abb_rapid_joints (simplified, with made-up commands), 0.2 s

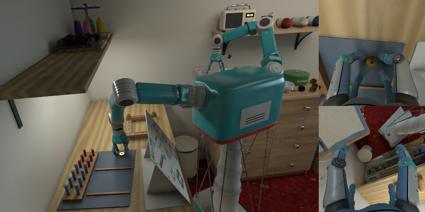R joints 136 57 -122 103 -47 70 140, 429 -198 310, 0 0 -100, 0 100 0, 126, tips 0 -73 123, 72 0 123, 0 72 123, -72 0 123. L joints 64 115 -109 114 -85 42 -59, 227 588 35, 0 0 -100, 43 -90 0, 45, tips 0 29 123, 30 0 123, 0 -30 123, -30 0 123. Torso joints 440. Base. Camera -775 791 792, 82 -37 -44, -43 -90 -5
T_ROB_R: MoveAbsJ [135.9,57.4,-121.7,103.3,-46.9,70.2,139.6], v10, fine, tool0;
T_ROB_R: g_MoveTo 126.1;
T_ROB_R: Set_thumb [0.0,-72.6,123.2];
T_ROB_R: Set_index [72.4,0.0,123.3];
T_ROB_R: Set_middle [0.0,72.4,123.3];
T_ROB_R: Set_ring [-72.4,0.0,123.3];
T_ROB_L: MoveAbsJ [63.6,115.2,-108.6,113.7,-84.7,42.4,-58.9], v10, fine, tool0;
T_ROB_L: g_MoveTo 45.2;
T_ROB_L: Set_thumb [0.0,28.9,122.9];
T_ROB_L: Set_index [29.7,0.0,123.4];
T_ROB_L: Set_middle [0.0,-29.7,123.0];
T_ROB_L: Set_ring [-29.7,0.0,123.1];
Set_torso [439.6];
Set_base [0.0,0.0,0.0];

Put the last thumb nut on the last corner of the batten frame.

T_ROB_L: MoveAbsJ [62.6,113.5,-109.3,112.9,-85.4,40.5,-58.2], v60, fine, tool0;
T_ROB_L: g_MoveTo 38.2;
T_ROB_L: Set_thumb [0.0,24.9,122.9];
T_ROB_L: Set_index [24.7,0.0,123.4];
T_ROB_L: Set_middle [0.0,-24.7,123.0];
T_ROB_L: Set_ring [-24.7,0.0,123.1];
